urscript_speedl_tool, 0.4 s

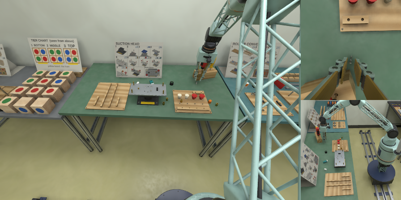R 402 618 856, 1 100 4, -98 0 20, 24. Camera 674, 0 72 69, 100 0 0

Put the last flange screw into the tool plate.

speedl(in_tool([0.004, -0.001, 0.083, 0.00, 0.00, -0.01]), a=5)
rq_move(221)
